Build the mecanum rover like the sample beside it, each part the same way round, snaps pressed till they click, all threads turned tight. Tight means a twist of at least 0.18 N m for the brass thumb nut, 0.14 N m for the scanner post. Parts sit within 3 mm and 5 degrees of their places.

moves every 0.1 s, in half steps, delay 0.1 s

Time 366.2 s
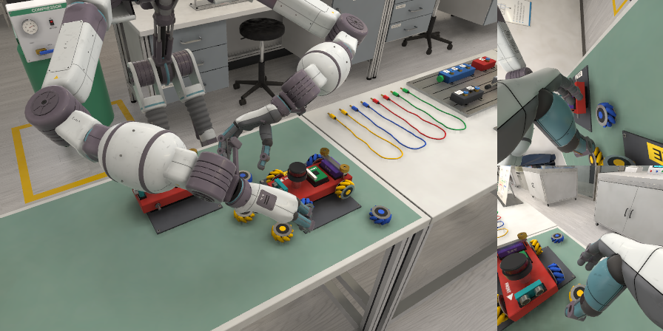C540 R517671415521586546590501457085t522505654i533611655m509611654e381625454 L492671468475570433594500465086t521496653i533389655m509389655e582631590

hold
R500522498i500498500m500498500 L500522500t500496500i500503500m500502500
R500544498500498498500t500503500i500496500m500495500 L500542500t500494500i500505500m500505500
R500556500i500496500 L500554500t500494500i500505500
R500548500i500495500m500495500 L502548498t500494500i500505500m500505500
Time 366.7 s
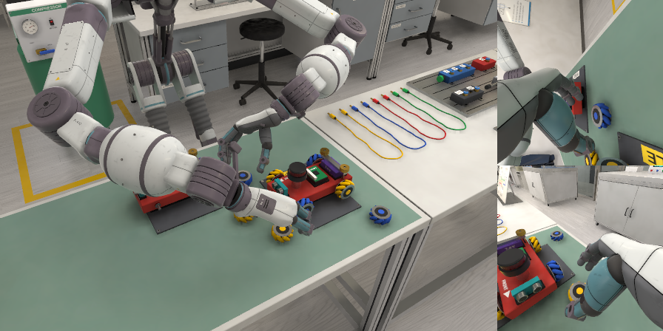C540 R517677415521586546591500458081t522506654i533609655m509608654e383629456 L492677468475570433594500465079t521492653i533392655m509392655e581634591

R500538500t500503500i500495500m500495500 L500540500t500495500i500505500m500505500
R500530502i500495500m500495500e502508502 L500528500t500495500i500505500m500505500
R500514500t500503500i500495500m500495500 L500514500t500495500i500505500m500505500
Rt499503500i500495500m500495500 Lt500496500i500505500m500505500
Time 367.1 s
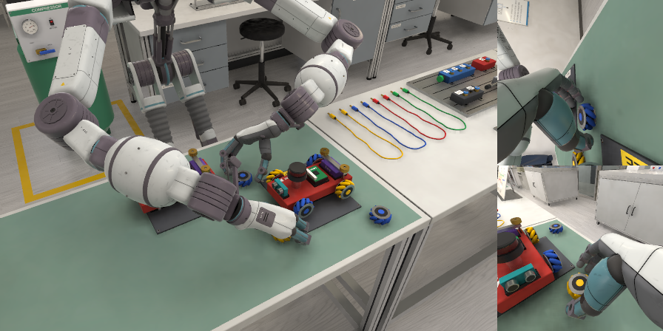C540 R517685415522586546591500458073t522510654i533603655m509603654e383631456 L492685467475570433594500465067t521486653i533398655m509397655e580637591

Rt499503500i500495500m500495500 L500500500t500496500i500505500m500505500
Rt500503500i500495500m500495500 Lt500496500i500505500m500505500
Rt500503500i500495500m500495500 Li500505500m500505500
Rt500503500i500495500m500495500 Lt500496500i500505500m500505500
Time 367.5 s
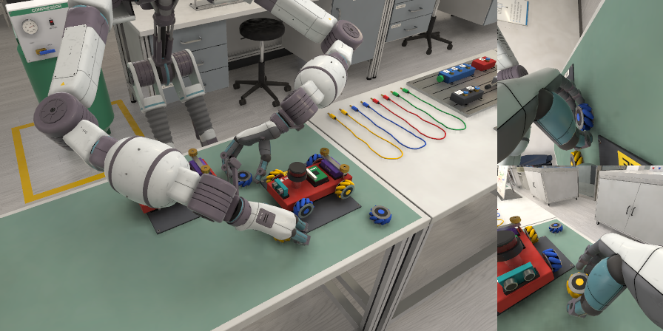C540 R517685415522586546591500458064t521513654i533597655m509599654e383631456 L492685468475570433594500465057t521481653i533404655m509403655e580637591

Rt500504500i500495500m500495500 Li500505500m500505500
Rt500504500i500495500m500495500 Lt500496500i500505500m500505500
Rt500505500i500495500m499495500 Lt500501500i501500500m500505500
Rt500505500i500495500m499495500 Li500499500m500505500
